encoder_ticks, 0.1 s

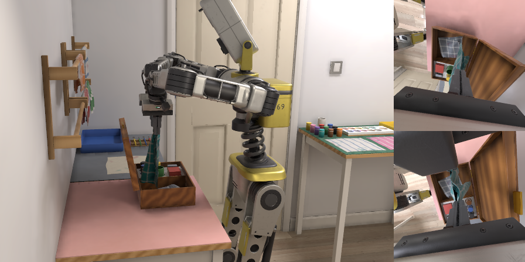R joints 107 51 -99 122 105 -78 -21, 364 -141 304, 0 19 -98, 100 0 0, 2. L joints 105 14 -97 103 103 -73 -2, 365 -51 297, 0 -18 -98, 100 0 0, 2. Torso joints 486. Base. Camera 572 1535 716, -22 -94 -25, -98 22 2
3260,2632,924,3434,3238,1159,1811,2,3238,2202,941,3222,3223,1221,2022,2,486,0,0,2048

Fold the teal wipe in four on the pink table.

3285,2605,951,3418,3274,1130,1829,5,3259,2225,969,3226,3258,1188,2009,0,486,0,0,2048
